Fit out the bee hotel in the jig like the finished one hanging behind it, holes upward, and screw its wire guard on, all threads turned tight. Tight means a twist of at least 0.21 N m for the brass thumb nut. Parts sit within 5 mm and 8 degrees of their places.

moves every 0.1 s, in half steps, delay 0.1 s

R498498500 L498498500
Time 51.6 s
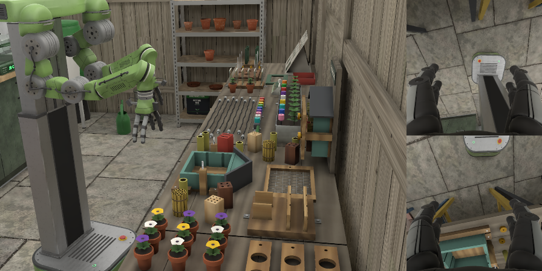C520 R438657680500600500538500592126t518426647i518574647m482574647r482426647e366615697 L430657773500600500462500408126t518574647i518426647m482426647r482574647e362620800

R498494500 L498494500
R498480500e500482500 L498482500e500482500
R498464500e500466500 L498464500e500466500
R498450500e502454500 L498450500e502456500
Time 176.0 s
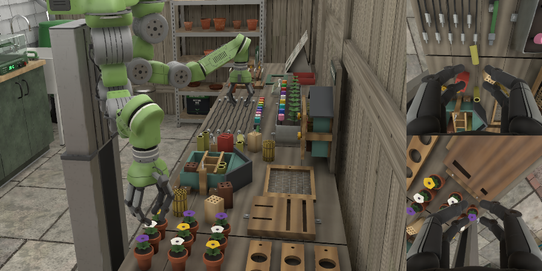C520 R465640489501600500418501443020t519482647i518518647m482518646r482482647e440598559 L534643731500600500599500483035t518526647i518475647m482475646r482525647e468602699

hold
hold
hold
L500502500
hold
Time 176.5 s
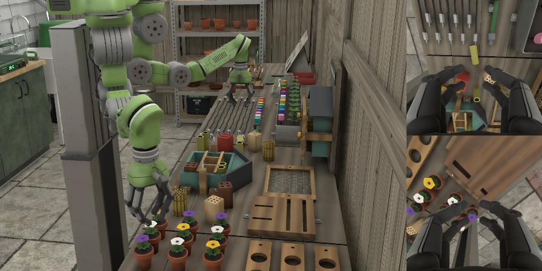C520 R465640489501600500418501443020t519482647i518518647m482518646r482482647e440598559 L534643731500600500599500483035t518526647i518475647m482475646r482525647e468603699

hold
hold
B497498500
B487494500
B473488500
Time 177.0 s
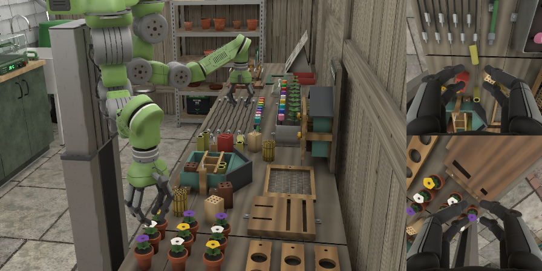C520 R464640489500600500418500443020t519482647i518518647m482518646r482482647e438598558 L534644731500600500599500483035t518526647i518475647m482475646r482525647e466603698

B459483500
B451480500
L483490495 B447478500
B449479500
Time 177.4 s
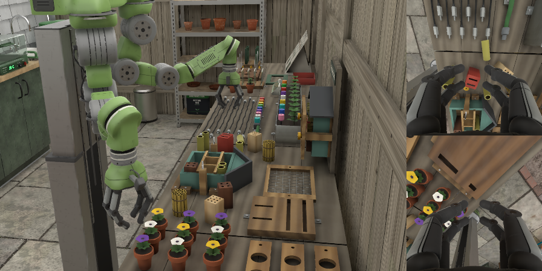C520 R445640485501600500418501443020t519482647i518518647m482518646r482482647e417598554 L515643727500600500599500483035t518526647i518475647m482475646r482525647e445603693

B456482500
B468487500
B483492500
hold
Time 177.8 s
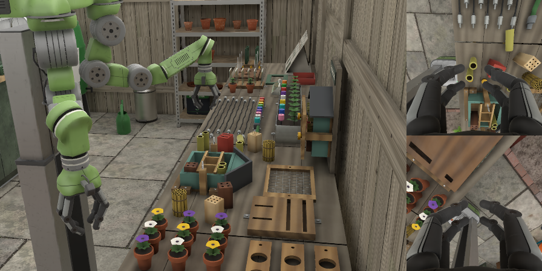C520 R425640480502600501418502443020t519482647i518518647m482518646r482482647e402598550 L494642722501600500599499483035t518526647i518475647m482474646r482525647e430603690

hold
hold
hold
hold
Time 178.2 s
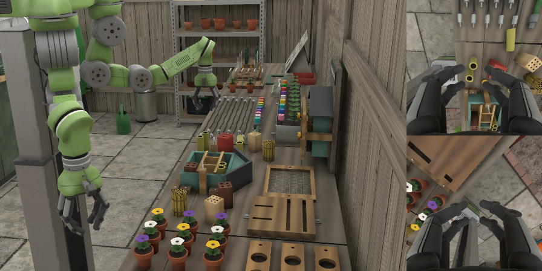C520 R428640481500600500418500443020t519482647i518518647m482518646r482482647e402598550 L498644722500600500599500483035t518526647i518475647m482474646r482525647e430603690

hold
hold
hold
hold
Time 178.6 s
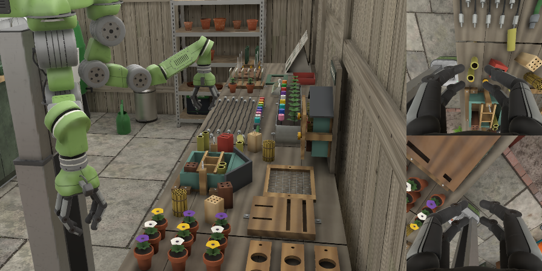C520 R426640480501600500418501443020t519482647i518518647m482518646r482482647e402598550 L495643722500600500599500483035t518526647i518475647m482474646r482525647e430603690

hold
L500510502t500503500i500496500m500497500r500504500
L498520502
L498540500i500497500m500497500
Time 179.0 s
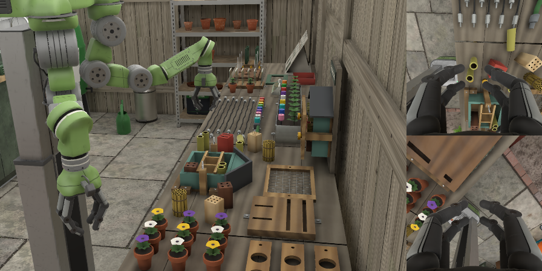C520 R427640480501600500418501443020t519482647i518518647m482518646r482482647e402598550 L497645722500600500599500483040t518528647i518472647m482473646r482528647e430604690

L498560500
L500570502
L500566502
L498550500
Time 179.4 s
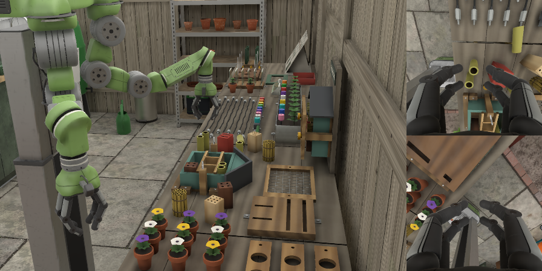C520 R427640480501600500418501443020t519482647i518518647m482518646r482482647e402598550 L497657722500600500599500483042t518529647i518471647m482471647r482529647e429612690

L498530500
hold
L498502500
hold
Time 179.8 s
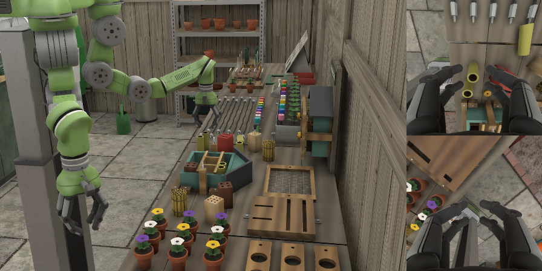C520 R427640480501600500418501443020t519482647i518518647m482518646r482482647e402598550 L497663722500600500599500483042t518529647i518471647m482471647r482529647e429614689

hold
L496506503
L494516501498502500500
L494528501
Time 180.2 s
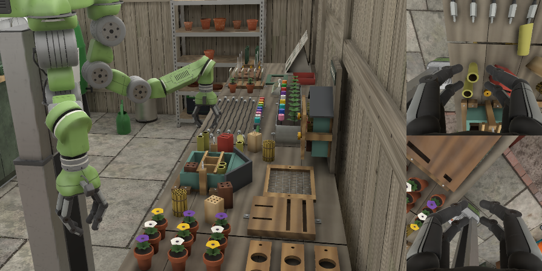C520 R427640480501600500418501443020t519482647i518518647m482518646r482482647e402598550 L496665722500600499598500482042t518529647i518471647m482471647r482529647e428615689

L496534501
L496530501
L498520498
L498510500
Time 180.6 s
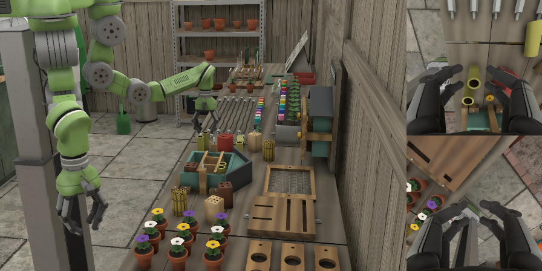C520 R427640480501600500418501443020t519482647i518518647m482518646r482482647e402598550 L496671722500600499598500482042t518529647i518471647m482471647r482529647e428617689

hold
hold
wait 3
L496498501
hold
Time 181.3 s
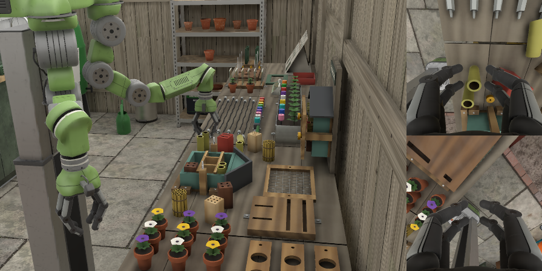C520 R427640480501600500418501443020t519482647i518518647m482518646r482482647e402598550 L496671722500600499598500482042t518529647i518471647m482471647r482529647e427617689

hold
L498500502
hold
Lt500497500i500503500m500503500r500497500
Lt500492500i500508500m500508500r500491500
Lt500494500i500506500m500506500r500494500
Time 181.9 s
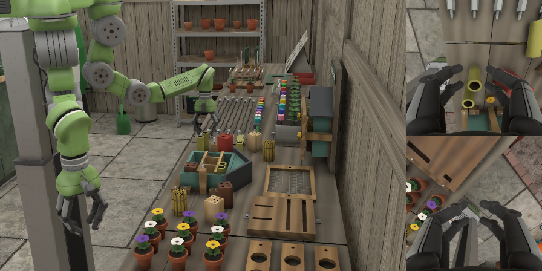C520 R427640480501600500418501443020t519482647i518518647m482518646r482482647e402598550 L496671722500600499598500482038t518527647i518472647m482472647r482527647e427617689

Lt500496499i500507499m500507499r500493498
Lt500498500i500502500m500502500r500497500
Lt500496500i500505500m500504500r500495500
Lm500499500r500501500
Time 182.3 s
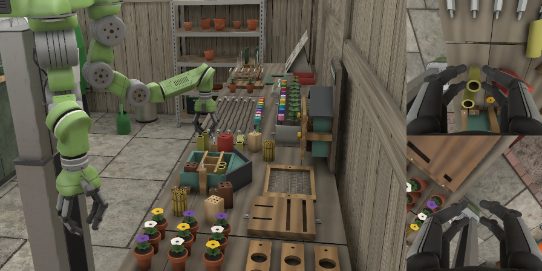C520 R427640480501600500418501443020t519482647i518518647m482518646r482482647e402598550 L496671722500600499598500482026t518521646i518479646m482478646r482521647e427617689

Lt500499500i500503499m500504499r500496499
Lt500496498i500508497m500511497r500490496
Lt500492496i500513494m500517494r500483494
Lt500492497i500512495
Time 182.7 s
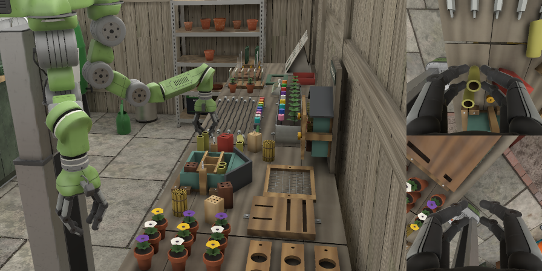C520 R427640480501600500418501443020t519482647i518518647m482518646r482482647e402598550 L496671722500600499598500482010t518514644i518489643m482480646r482520646e427617689

Li500507497m500516494
Lt500499500i500502500
hold
L498496500
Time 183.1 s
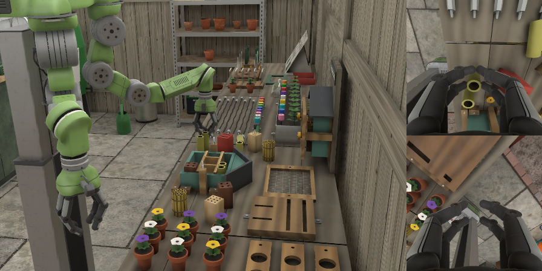C520 R427640480501600500418501443020t519482647i518518647m482518646r482482647e402598550 L496671722500600499598500482000t518510643i518495641m482480646r482520646e427617689

L498484500
L498468500
L498440500
L498414500
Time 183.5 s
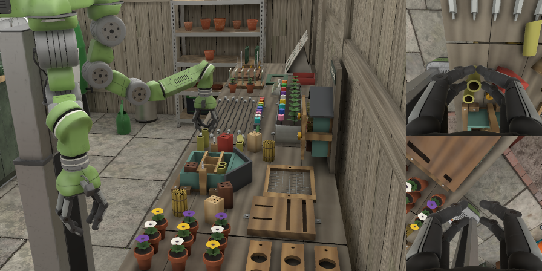C520 R427640480501600500418501443020t519482647i518518647m482518646r482482647e402598550 L496662722500600499598500482000t518510643i518495641m482480646r482520646e428615689

L501400494
L502398481
L509404462
L515414440
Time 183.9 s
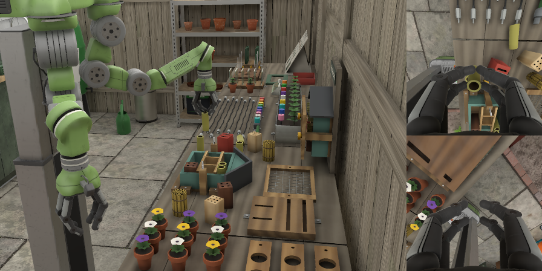C520 R427640480501600500418501443020t519482647i518518647m482518646r482482647e402598550 L497643717500600500598500482000t518510643i518495641m482480646r482520646e429604689

L519438421
L522460406
L525480399
L526492397
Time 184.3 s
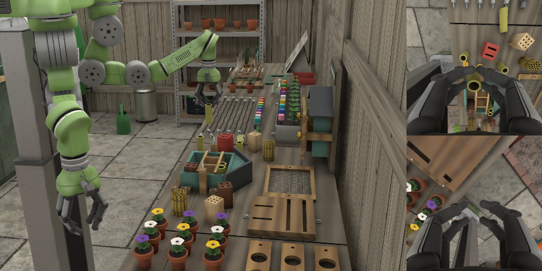C520 R427640480501600500418501443020t519482647i518518647m482518646r482482647e402598550 L503633695500600500598500482000t518510643i518495641m482480646r482520646e431597684

L526496397
L526498397
L526500397
L524502397
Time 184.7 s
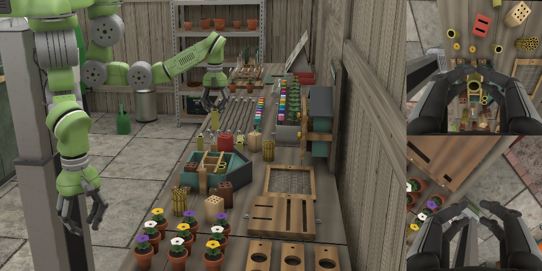C520 R427640480501600500418501443020t519482647i518518647m482518646r482482647e402598550 L509633672499600500598501482000t518510643i518495641m482480646r482520646e436598678

L525508399e528504468
L525518403e528502468
Re500498500 L522534414e524512469
Re500496500 L517548431e516520476
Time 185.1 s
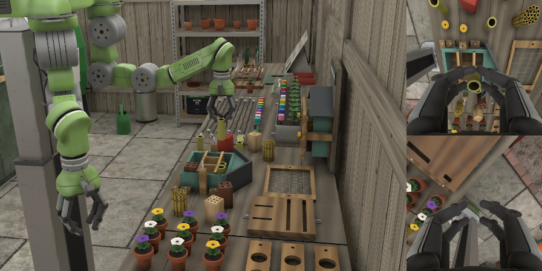C520 R427640480501600500418501443020t519482647i518518647m482518646r482482647e402598550 L514639652499600500598501482000t518510643i518495641m482480646r482520646e443599671

L511548461
L503538485
L500520500
hold
